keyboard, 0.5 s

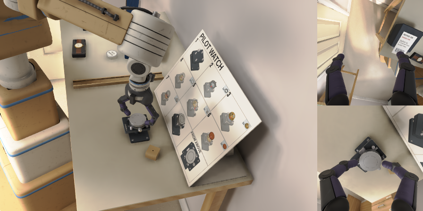R -8 770 693, 0 100 0, 87 0 -50, 55, tips 0 -36 134, 0 35 135. L -355 610 1493, 0 100 0, 59 0 -80, 126, tips 0 75 146, 0 -74 147. Base. Camera 1693, 6 71 70, 100 -8 0

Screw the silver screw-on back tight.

R> f4 q6 x7 thumb 0 5 -5 index 0 -5 -5
